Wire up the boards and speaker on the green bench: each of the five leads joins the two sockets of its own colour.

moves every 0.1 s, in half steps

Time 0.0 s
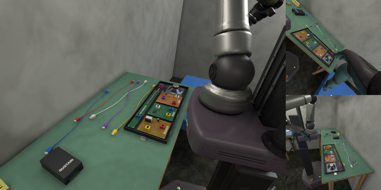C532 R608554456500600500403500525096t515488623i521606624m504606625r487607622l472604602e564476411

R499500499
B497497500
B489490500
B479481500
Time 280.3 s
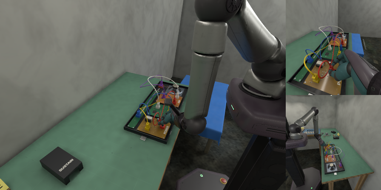C532 R525626397447580530543494590004t515533624i516560625m507545564r490542557l478541552e542503359

R499492501474504448500m500500502r500500501l500500501
R496494501474504448500
R496494501474504448500
R493496504472504449500
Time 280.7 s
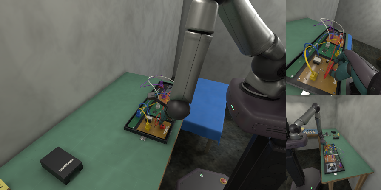C532 R525626397476595517544495590004t515533624i515560626m507545566r490542558l478541553e543495376

R494496505472502449500
R494496505472502452500
R497490506481502468500
R501486501492500486500
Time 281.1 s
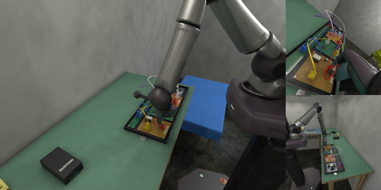C532 R525625397500600504544496590004t515533624i515560626m507545566r490542558l478541553e543495390

R510486496501500501500
R519488494505500512500i501494498
R520494492505500512500
R519498494505500509500
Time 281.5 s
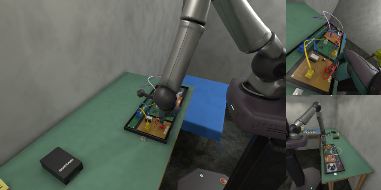C532 R527624396496600506544496590004t515533624i516560625m507545566r490542558l478541553e545493389

R513500496
hold
hold
hold
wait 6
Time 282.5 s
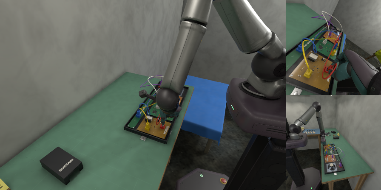C532 R528624396494600508544496589004t515533624i516560625m507545566r490542558l478541553e545492387

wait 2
R504502502498502504500
R504506502497504508500
R504508502
R503506503
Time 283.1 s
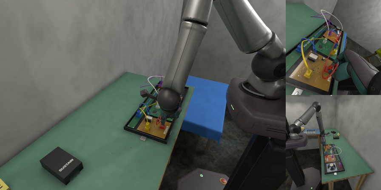C532 R528625396491599507546498589004t515533624i516560625m507545566r490542558l478541553e545492387

R501504501
R500504500
hold
Rt500507498i501493498
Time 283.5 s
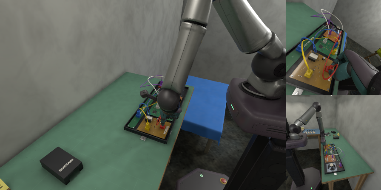C532 R528625395491599507546498589004t515533624i516560625m507545566r490542558l478541553e544493387

R501502501t500508498i501492498m500500499
Rt501510497i501491497m500500498r500500499l501500499
Rt501511497i501490497r500500498
Rt502512496i502488496m500500498r500501498l500501498
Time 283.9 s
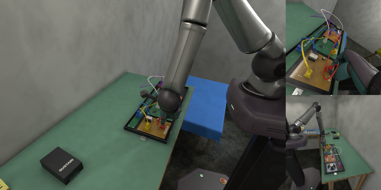C532 R528626395491599507546498589004t515533624i516559625m507545564r490542557l478541552e544493387

hold
hold
R501504501t503521493i504479492m500500501l501499501
R501508501499504501500t504532485i506469484r500499501
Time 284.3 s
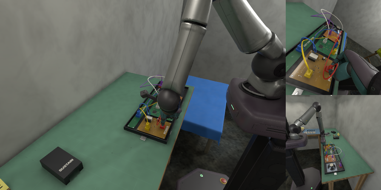C532 R528626396491599507546498589002t515534624i518559625m507545563r490543556l478541551e544493387

R500512503500500500500t504535483i506466481
R500512506503492500500t505534483m500500499r500500499l500501500
R498512507503490500500t505534483l500501499
R498512507496494501500
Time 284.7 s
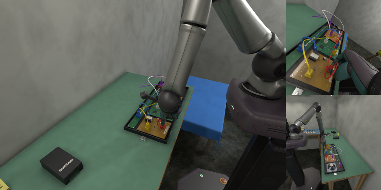C532 R528626396491599507544497590001t514535623i516559625m507545563r490543556l478542551e544494387

R500512506494506503500
R500514503496518501500
R500514500500528500500
R499512499499532501500
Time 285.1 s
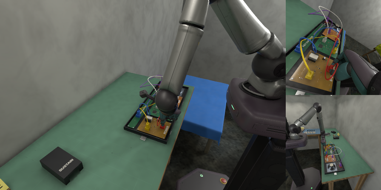C532 R528627396491599506553499585001t512536623i516559625m507545563r490543556l478542551e543494388

R499512499500526500500
R499512499503516497500t507534483i507465481
R500514500504502496500
R501514501501486499500
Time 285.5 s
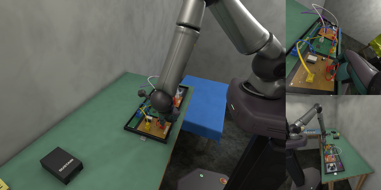C532 R527628396492599509560497580001t511536623i516559625m507545563r490543556l478542551e542496389

R503514503499480501500
hold
hold
hold
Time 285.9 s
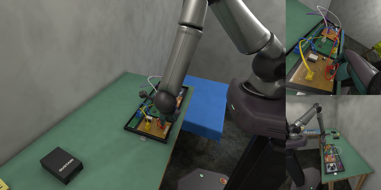C532 R528628396491599508553498585001t512536623i516559625m507545563r490543556l478542551e542496388

hold
R500500503
hold
R500496503
R501492501
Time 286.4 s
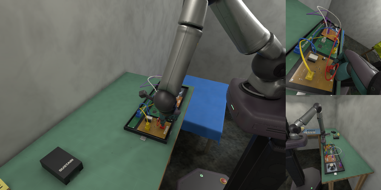C532 R528627396491599508553498585001t512535623i516559625m507545563r490543556l478542551e543495388

R501492501
hold
hold
R503498500
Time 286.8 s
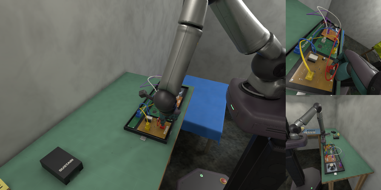C532 R528627396491599508553498585001t512535623i516559625m507545563r490543556l478542551e543495389

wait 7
R501498501t507534484i507466482
Rt503517494i503482493
R501496501t500499500i500501500
R500494503t500498500i500502500
Rt500496500i500504500
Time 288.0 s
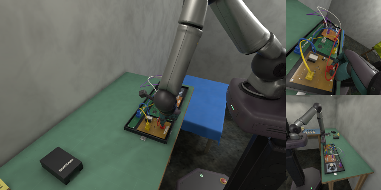C532 R527627396491599508553498585005t512533624i516562626m507545563r490543556l478542551e543495388

Rt502491500i500508500m500500502r500499502l500499502
Rm500500504r500499504l500499503
R504500502t502495501i499504500m500498508r500497505l501498506
Rt502499501m499499508r500499506l500499504
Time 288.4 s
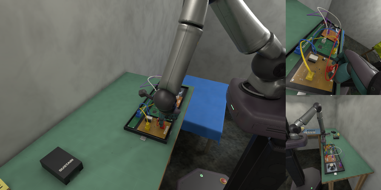C532 R527626396491599508553498585016t513525624i515569626m507544567r490541560l478540554e543494389

Ri500499500r500500504l500500503
Rr500501503l500500502
R503498500m500500502r500500502
R506494500m500500502
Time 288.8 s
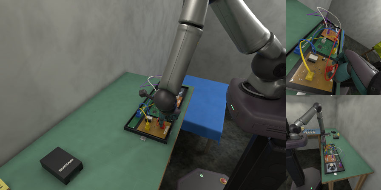C532 R528627396491599508553498585015t515525625i515569626m506543573r490541565l478540558e543494389

R513482496r500499501l501500501
R523466492r500500501
R522446482r500500501
R514428474l500499501
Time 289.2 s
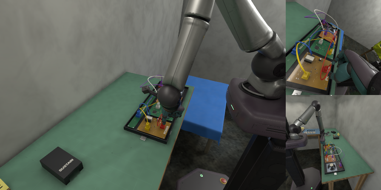C532 R530620394491599508553498585015t515525625i515568626m506543574r490540566l479540559e547490388

R496410463
R481394453
R471384448
R470380449
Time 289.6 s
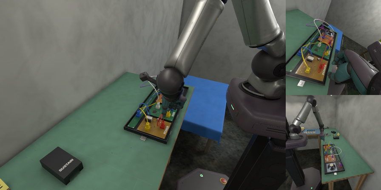C532 R527602386491599508553498585015t515525625i515568626m506543574r490540566l479539560e557480388

R475394458
R483416470
R492446483
hold
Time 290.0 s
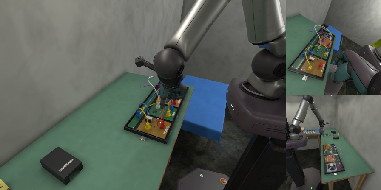C532 R524588381491599508553498585015t515525625i515568626m506543574r490540566l479539560e565475388

hold
hold
R504496502
R513486496t500488500i499512500
R527472491t500484500i499516500
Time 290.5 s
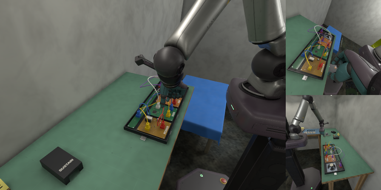C532 R524587380491599508553498585019t515523625i515571626m506543574r490540566l479539560e566474387

R552450479
R570430473
R569432474
R553448481
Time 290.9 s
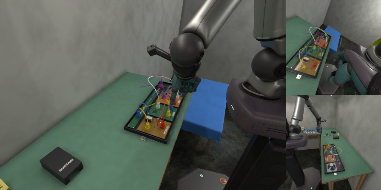C532 R534577376491599508553499585039t515510625i514584626m506543574r490540566l479539560e578468387

R530472488499500499500
hold
hold
hold
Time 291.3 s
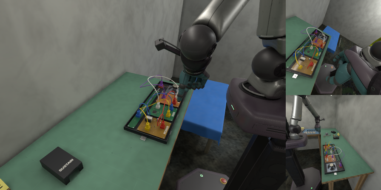C532 R537574374491599507553499585039t515509625i514584626m506543574r490540566l479539560e582466387

hold
hold
hold
hold
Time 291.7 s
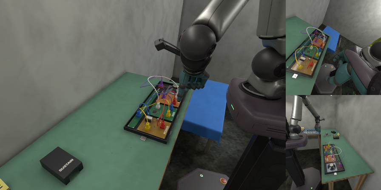C532 R537574374491599507553499585039t515509625i514584626m506543574r490540566l479539560e582466387

hold
hold
hold
hold
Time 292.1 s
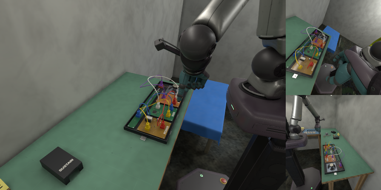C532 R537574374491599507553499585039t515509625i514584626m506543574r490540566l479539560e582466387

done
